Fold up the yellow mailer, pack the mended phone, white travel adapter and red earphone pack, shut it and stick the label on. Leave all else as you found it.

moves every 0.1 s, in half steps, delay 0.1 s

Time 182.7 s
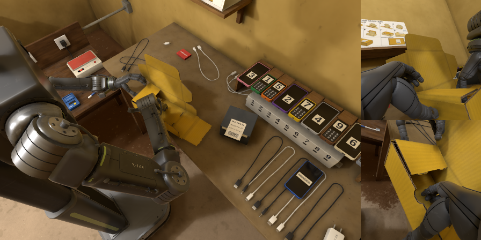C556 R457697384494599485515516598081t513490603i518589604m504586604r489590602l477588586e479647297 L439682414581552472441574469055t516498604i517431605m503431605r490430602l477429592e325650404

Rt500501500 L507498488534538494500t507496500
L505498488534538494500t505494500
Rt500499500 L505498488532540496500t504493500
L505500488533538499500t503492500
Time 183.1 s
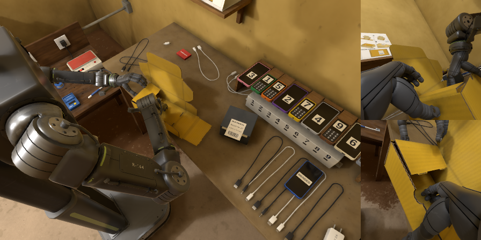C556 R457697384494599485515516598081t513491603i518589604m504586604r489590602l477588586e479647297 L439682412576556466440580496053t518497604i517431605m503431605r490430602l477429592e327646414

L506500490530534507500t501492500
L509502492529528519500t500492500
L514504493528520529500t499492500
L515506494529516537500t499492500
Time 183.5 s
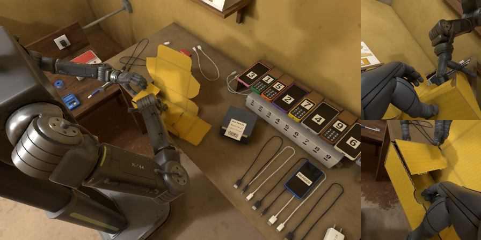C556 R457697384494599485515516598081t513489603i518589604m503586604r490590602l477588586e479647297 L439682410567565463437575520051t517494605i517431605m503431605r490430602l477429592e331642424

L515506494529512540500t498492500
L515506494529512540500t498492500
L515508497529510540500t498491500
Rt500501500m500520498 L517508496528510542500t498492500
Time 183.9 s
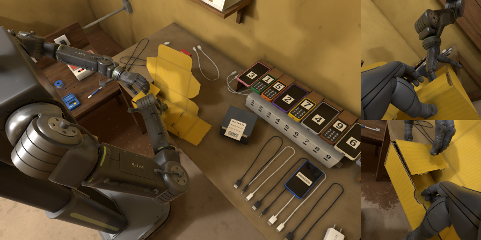C556 R457697384495599485515516598081t513489603i518589604m503586604r489590602l477588586e479647297 L440683408546584472425554538049t515493605i517431605m503431605r490430602l477429592e339628440

L517510496528510542500t498491499
L517512496529512540500t498491499
L514512499529512540500
Rt500499500 L510514503531512541500t500488500
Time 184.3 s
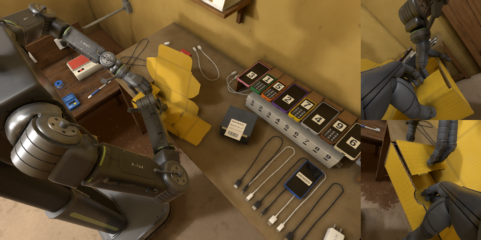C556 R457697384495599485515516598081t513490603i518589604m503585604r489590602l477588586e479647297 L441685406528594481419534547052t512495604i517431605m503431605r490430602l477429592e353613451

Rm501520497 L508516512531510541500t501486500
Rm501521497 L508520515530508538500t502485500
L508524512523506532500t501485500
L508528509
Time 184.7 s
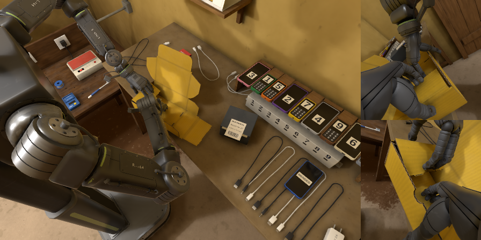C556 R457697384494599485515516598081t513489603i518589604m504587604r489590602l477588586e479647297 L441686406508600495417510555050t514492605i518430605m504429604r490430602l477429592e381589453

L507530511504504514500t499492499i500503500m499501501r500504500l500504500
Rm501517498 Lt499490499i500506500m499502501r500505500l500505500
Rm501517499 Lt500486498i500509500m499504501
Rm501516499
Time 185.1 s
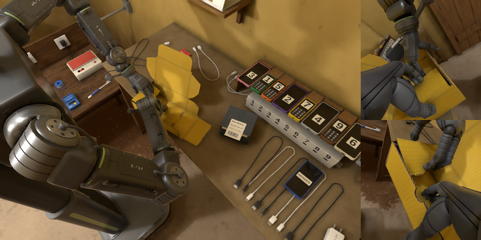C556 R456697383494599485515516598081t513489603i518589604m503588603r489590602l477588586e479647297 L441686406504600497418505557050t514491605i518429604m504429603r490432602l477433592e386587452

Lt499487499m499503502
Rm501515499 L505530509t499488499i500507501
Lt499490499i500506501m499502502
hold
Rm501515500 L507526511t498492499i500505500
L509524511t498493500
Rm501514500 L509522511m499501502
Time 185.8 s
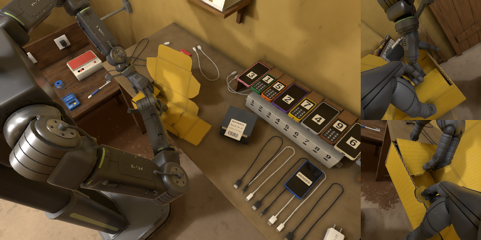C556 R457697384495599485515515598081t513489603i518589604m503588604r489590602l477588586e479647297 L442686406504600496418506558050t515492605i518430605m505429603r490432602l477433592e385587452

L508520512t498493500i500504501
Lt498488499i499506501m499502502
L508518512t499482498i499509500m499504501
Lt499480497i499511499
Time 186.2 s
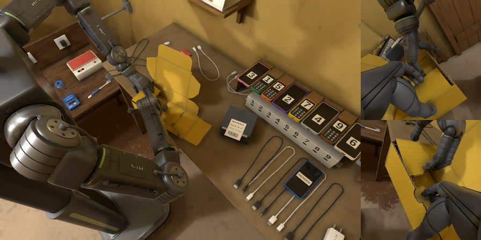C556 R457697384494599485515515598081t513489603i518589604m504587605r489590602l477588586e479647297 L442686407503600496418505558051t515492605i519430605m504428604r490433602l477433592e386586452

Lt499480497m499506500
Rm500515499 Lt499481497
Lt498484498i498509499m499505500
L508516509t498487499i498507500m499504501e514500496
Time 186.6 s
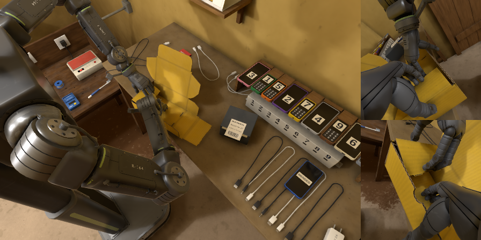C556 R457697384495599485515515598081t513489603i518589604m504587605r490590602l477588586e479647297 L442686407503600497418504558050t516491605i519430605m504428604r490433602l477433592e387586451

Lt498490499i498506500m499503501e510502498
Rm500515499 Lt498491499i499505500
L508518509t498492499
Li499504500m499502501
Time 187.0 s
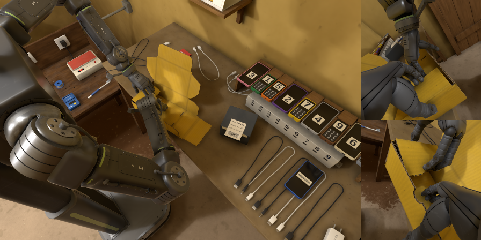C556 R457697384494599485515515598081t513489603i518589604m503587605r489590602l477588586e479647297 L442686407502600497418504558050t515492605i519430605m504428604r490434602l477433592e386586452

Rm500516499 Lt498490499i499505500m499503501
Lt498489499i499506500
hold
Li499505500
Lt498490499
hold
Lm499502501
Rm501516499 Lt498491500
Li499504500
Lt498492500
Lt498489499i499506500m499503501
Lt498485499i499508500m499504501
Lt498483498
hold
Lt498484498
Lt498485498
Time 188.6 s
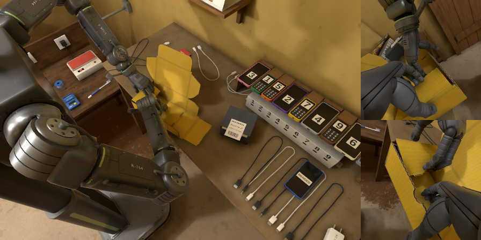C556 R457697384495599485515515598081t513489603i518589604m503587605r489590602l477588586e479647297 L442686407503600497419504558050t515492605i519430605m504428604r490434602l477433592e386586452

Lt498486498
Lt498488499i499506500m499503501
Lt498490499i499505500
Lt498492500m499502501
Rm500517498 Li499504500
Lt498493500
Lt498488499i499506500m499503501
Lt498482497i499509499m499504500
Lt499481497i499510499m499505500
Li499509499
Lt498485499i499508500m499504501
Lt498489499i499506500m499503501
Lt498491499i499505500m499502501
Lt498492500i499504500
Lt498493500
Lt498491500
Lt498487499i499507500m499503501
Lt499482498i499509500m499504501
Lt499481497m499505500
Lt499482497i499509499
hold
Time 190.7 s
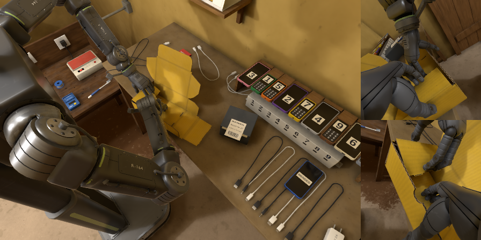C556 R457697384494599485515515598081t513489603i518589604m503587605r489590602l477588586e479647297 L442686407502600497418504558049t515491605i519430605m504429604r490434602l477433592e386586452

Rm501517498 L506518508t498485498i499508499m499504500
Lt498489499i499506500m500502501
Lt498492499i499504500
Lt498494500m500501501
Lt498495500i499503500
hold
Lt498492499i498504500
Rt500501500 Lt498487499i498506500m499503501
Lt498486499i499507500
Rt499501500 Lt498488499i499506500
Rt499500500 Lt498489499m500502501
Lt498491499i499505500
Rt500499500 Lt498492500i499504500
Lt498493500m499501501
hold
Lt498490499i499505500m499502501
Lt499486499i499507500m500503501
Rt500501500 Lt499485499i499508500
hold
Lt498487499i499507500
hold
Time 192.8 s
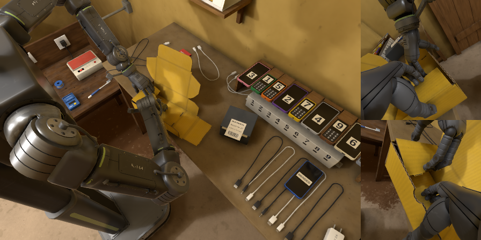C556 R457697384494599485515515598081t513490603i518589604m504587604r489590602l477588586e479647297 L442686407502600497418504558050t515492605i519430605m504429604r490434602l477433592e386586452

hold
L507506511503498503500
L505494512503498500500t498488499e493492502
Rm500516498 L504490514495494491500
L503490513485492477500t498490499i499505499m499503500
Rm499517499 L501490511476490467500t498494499i500502499m499500500
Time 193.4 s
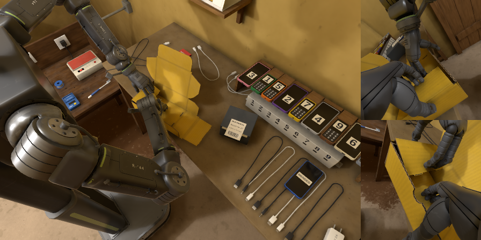C556 R457697384494599485515515598081t513490603i518589604m504587604r490590602l477588586e479647297 L442685408504600497418505557046t515490605i518433606m504430605r490435602l477433592e384586452

L499492510471488460500t498496499i500499500
L498492512469488459500t498497499i500497500m500498500
L497494516471486457500t499499500i500496501m500500501r500495500l500496500
L495496519472486458500t499497500
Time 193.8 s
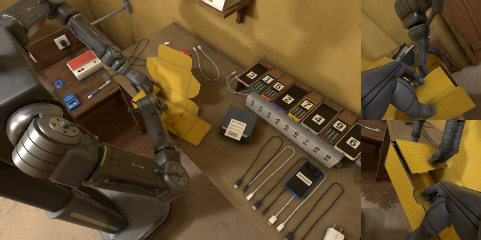C556 R457697384494599485515515598081t513490603i518589604m503586604r489590602l477588586e479647296 L442683408523596484418528550049t513493604i518434605m503430605r490435602l477433592e364601454

L492498519475488464500i500498500l500496500
Rt500501500 L494502516t499494500
Rt500502500 Lt499494500
Lt499495500m500500499
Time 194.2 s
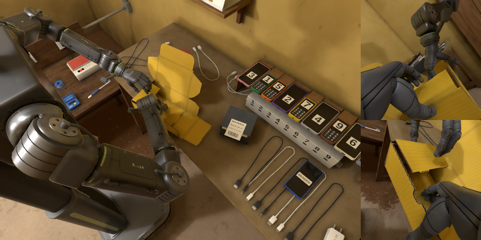C556 R457697384494599485514515598081t513490603i518589604m503586605r489590602l477588586e479647296 L441682410543586473423551539049t513493604i518431605m503431606r490430602l477429592e346617448

Rt500502500
Rt501503501m500518498 Lt499496500
Rt501503501
R503502503500500500500 L505502504
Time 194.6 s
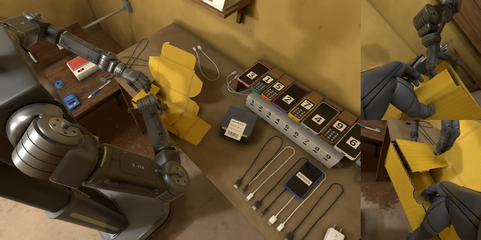C556 R457697384494599485514515598081t513492603i518589604m503586604r489590602l477588586e479647297 L441682410544586473424552538048t513491604i518431605m503431605r490430602l477428592e345618447

Rm500518498
Rt500501500m500518498
Rt499498500m500507498
Rm501500500 Lt501498500
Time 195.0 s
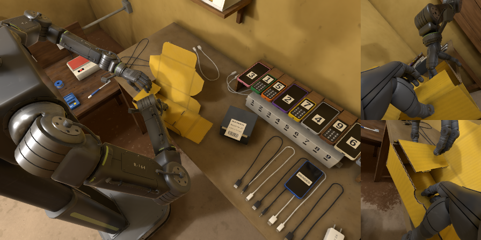C556 R458697385495599487514514598081t514494604i518589604m503603603r489590602l477588586e479647296 L442682411544586472423552538046t511489604i518431605m503431605r490430602l477428592e345618447

Rm501496501
R497506495495500503500t500499499m501493502 L495502491498500499500t502499500
R496518492490502502500t500500499m501492502 L490504487497498495500
R498524490487502503500m501490503 L487504484492496488500
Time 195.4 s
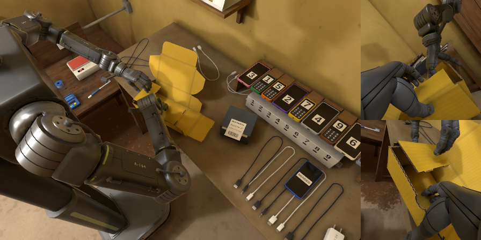C556 R457697385494599486514515598081t513492603i518589604m503602603r489590602l477588586e479647296 L442682411544585472423552538046t512489604i518431605m503431605r490430602l477428592e345618447

Rt500502500m501488503 L486502491484494476500t502500500
R498524490m501485505 L487502500477490468500
Rm501481506 L489502507472488461500
Rm501479506 L491502511470484462500
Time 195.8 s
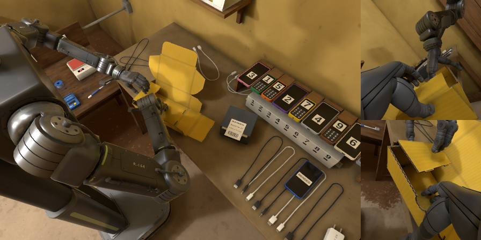C556 R457698384495599485515516598081t513493603i518589604m503603601r490590602l477588586e479647296 L440682409555577467430564531047t513490604i518431605m503431605r490430602l477428592e338626441

Rm501477506r500501500 L491502514469480466500
Rm501474506 L494502513468472476500t501500500
Rm501472507 L497504513466466487500
Rm501469507r500502499 L498504512466462497500
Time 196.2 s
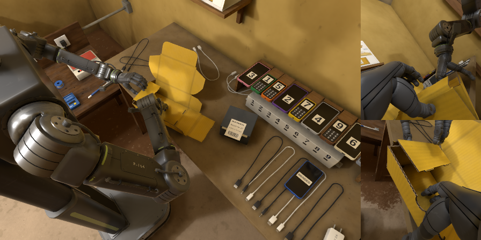C556 R457698385495599485515515598081t513493603i518589604m503602601r490589603l477588586e479647296 L439681411571560462439579511047t514491604i518431605m503431605r490430602l477428592e334634433

Rm501467506 L499504510466460503500t499500500
Rm501465505r500500499 L499504510466460506500
Rm501464505r500499500 L499506510466460506500
Rm501463504 L499506510466460506500t499499500
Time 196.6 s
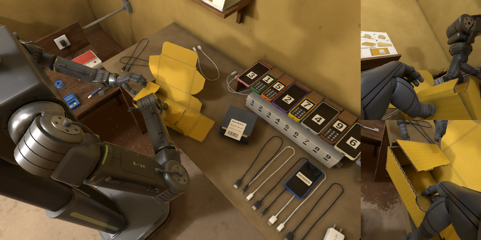C556 R457698385495599486515515598081t513493603i518589604m503600602r489590602l477588586e479647296 L439682413578554467439578484048t514491604i518431605m503431605r490430602l477428592e329638426

Rm501463504 L498506509466460506500t499499500
L499506507466460506500t499499500
L498506506466460506500
L499506507465460507500
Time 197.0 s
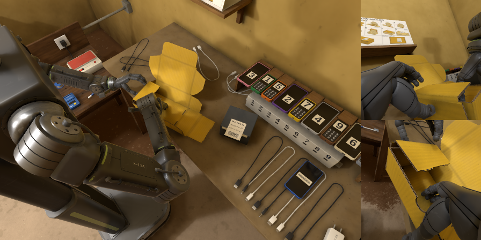C556 R457697385495599486515514598081t513493603i518589604m504585605r490590602l477588586e479647296 L439683415582551473442571460048t512491604i518431605m503431605r490430602l477428592e325642418

L496508507465460507500
Rm500494501 L496508507462462508500
Rm500502502r500499501 L497510510458468507500
Ri500498501m500509503 L498512512455472507500
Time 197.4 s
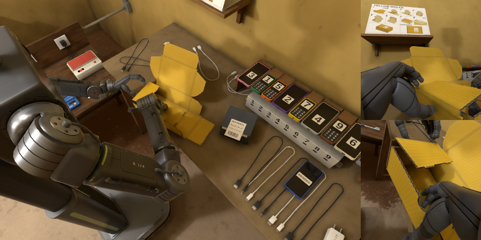C556 R457698384495599484515516597072t513494603i518591603m504565605r489592601l477588586e479647297 L438684416584550481451559436048t511491604i518431605m503431605r490430602l477428592e322649403

Ri500497501m500513503 L501512511454474506500
Rm499517502r500497502 L501512511454476506500t502499500
Rt499500500m499521502 L502512510454476506500
Ri501496501m499525501r500496502 L504514511452484507500
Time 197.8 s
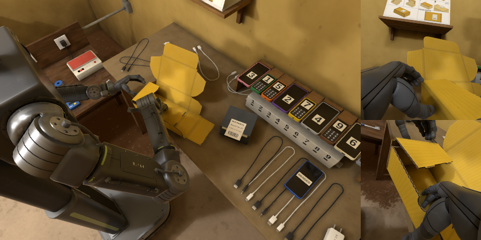C556 R457698384495599484515517597072t513494603i517591603m504566606r489592601l477588586e479647297 L438685418585548481460540418048t511491604i518431605m503431605r490430602l477428592e324654385

Rm499528500r501495502 L507516511452498507500
Rm499531499r501494502 L510518513454512506500t503500500e520510517
Ri500495502m499534498r501493502 L514518514455522504500e502502572
Ri500493502m499537496 L513516516463522503500t503500501e496498583
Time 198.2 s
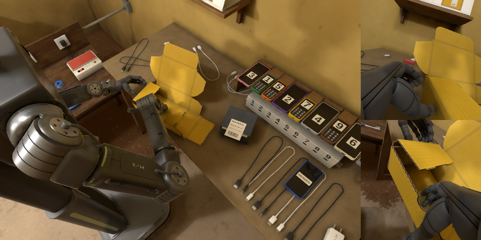C556 R457698383495598484515517597073t513493603i518589604m504568605r489593602l477588586e479647297 L438687419585546472462516409047t512490604i518431605m503431605r490430602l477428592e330658373

Rm499540494r500492502 L511512512476514504500e498498558
Ri499492502m500543492 Le498498530
Ri499492502m500542491r500494501
Ri499492502m500541490 L503502503t501499500
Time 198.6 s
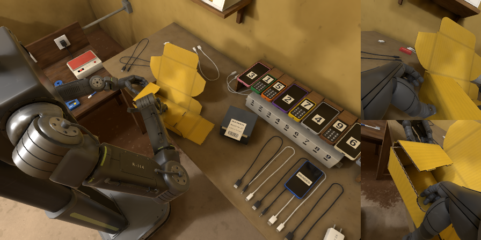C556 R456697383495599484515517597075t513493603i518585605m503577605r490587603l477588586e479647297 L439689420581541458453501412048t514491605i518431605m503431605r490430602l477428592e329657384

Rt501500500m501538489r500499500
Rr500504499
Rr500505499
Rm500492504 Lt500500499
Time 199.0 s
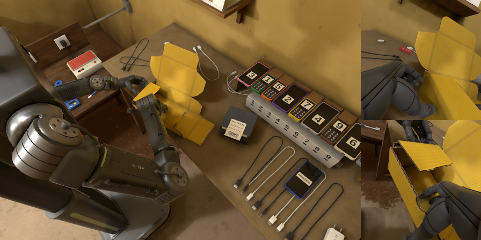C556 R457697384494599485515516598081t513493603i517579607m504614596r490587603l477588586e479647296 L439689420581541458453501412048t514491605i518431605m503431605r490430602l477428592e329657384

Rm500477510 L506502505t500504499i500495500m500495500r500495500l500497500
R504524498i500501499m499477509 L514502512t500508499i500493500m500493500r500493500l500495500
R507524501i500502499m500486504 L525502521498498499500t500509499
Rm499486504 L531502526498496499500t500508500l500497499
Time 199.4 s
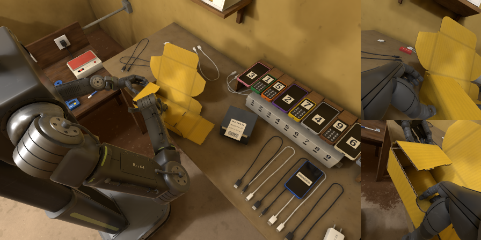C556 R457697384494599485515516598081t514493603i517577607m504601602r490589602l477588586e479647297 L440689421581541458453501412055t513494604i518426605m503427605r490426602l477425592e330657384

Rt499500500i500504500m499485504 L537502531
R504524495m499484505 L537502536499500502500
Rm499483505 L539504538500508503500t501499500e535506545
Ri500506499m499482505 L534504528502522501500t502497500e523496572
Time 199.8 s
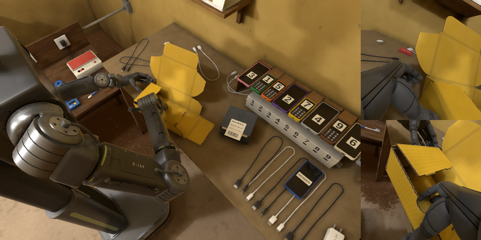C556 R457697385494599485514516598080t513493603i518575607m504598602r490589602l477588586e479647297 L444689425581540458454500411067t511503604i518424605m503424605r490423602l477423591e335659387

Ri500507499m499481505 L528504516500532500500t502496501e517488585
Ri500508499m499480505 L523504506500540500500t503495501
Rm499479505 L518504500500542500500t503494501
Ri500506499m498478505 L512502492500538500500
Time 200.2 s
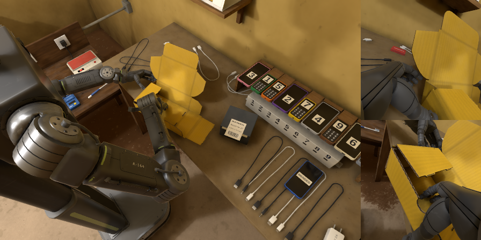C556 R457697385495599486515515598081t513493603i518581606m504595603r490589602l477588586e479647297 L448689428574540447442500419066t511503604i518424605m503424605r490423602l477423591e338658398

Ri500506499m498478505 L504500485500532500500t503494501
Ri500505499m498477505 L495498478
Rt501500500 L488498471t502497500
Rm498476504 L483498467
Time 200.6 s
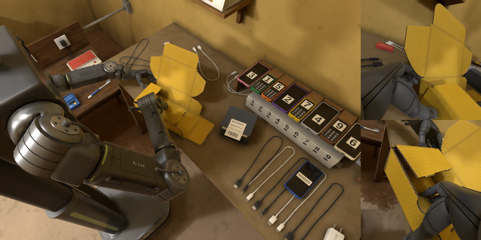C556 R457697386495599486514514598081t513493603i518587605m504594604r490589602l477588586e479647297 L449690426563540434428500431060t513496605i518424605m503424605r490423602l477423591e341657404

Rm498476504 L480498465
Ri500501500m498475504 L480498465t501501500
L481498466t501502500
Rm498474504
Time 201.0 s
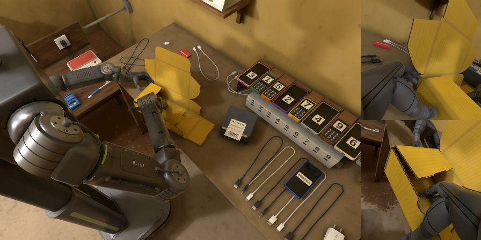C556 R457697386495599486514514598081t514493603i518589604m504593604r490589602l477588586e479647297 L446689422562540433427500432060t513495605i518422605m503424605r490423602l477423591e337657402

L494500485t501502500i500503501
Rm498473504 Lt501502500
Rm498473503 Li500504501m500501501
Rm498472503 L505500494502496501500t500502500
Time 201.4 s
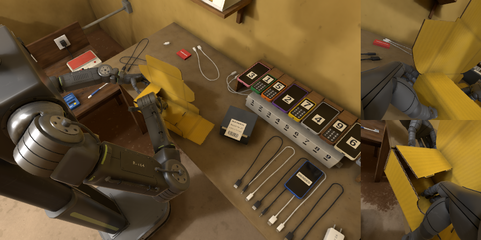C556 R457697386495599487514514598081t514493603i518588604m504592605r490589602l477588586e479647297 L444689419562540433427500432063t513497605i518421605m503422605r490423602l477423591e335656401

L506500492502494501500i499505500
Rt499500500m498472502 L508500491500494500500m500502500
Rm499472502 Lt500498500i500502500m500501500r500503500l500501500
Rm499473502 Lt500491500i500503500m500501499r500504500l500502501
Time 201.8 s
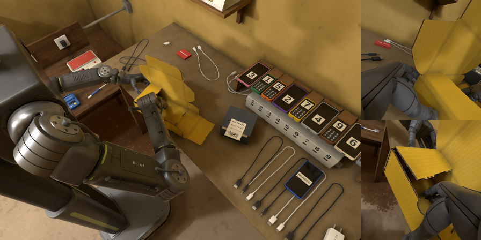C556 R457697386495599487514514598081t514493603i518588604m503590605r490589602l477588586e479647297 L444689419564541434428500430063t513499604i517423605m503423606r490423602l477423591e334656400

Lt500486500i500504500m500502499
Rm500486502 Lt501489501i500503501m500501500
Rm500491502 Lt501492500i500504500m500503500r500503500l500502500
Rm501495503 Lt502495500r500504500l500503500
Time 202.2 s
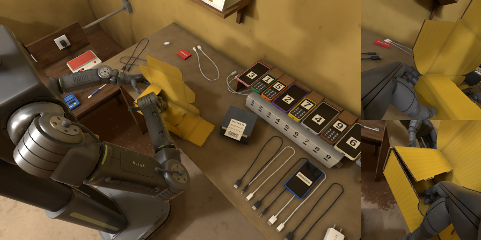C556 R457697386495599485515516598076t513493603i518588604m502575606r490589602l477588586e479647297 L444689418564540435429500430056t511493605i518424605m503424605r490427602l477425592e334657400

Rm501497503 Lt502497500i500503500m500502500r500503500
Rm501500503 L503502497t502498500i500502500
R502528488m501503503 L500502497502490501500t502499500m500501500
R502532488m501505503 L497502495502476501500t502500500i500501500
